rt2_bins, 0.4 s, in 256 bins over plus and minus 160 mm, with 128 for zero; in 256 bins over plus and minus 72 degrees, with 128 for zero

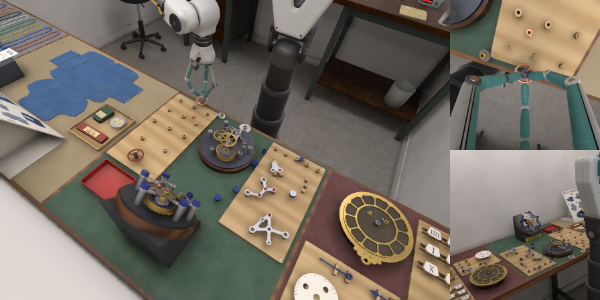R 199 -229 924, 0 0 -100, -24 -97 0, 16, tips 0 -14 199, 12 7 200, -13 7 200. Camera 827 175 1547, -56 -25 -79, -50 86 8

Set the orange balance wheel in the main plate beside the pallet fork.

0 128 127 117 128 128 128 232 128 128 128 128 128 128 128 128 128
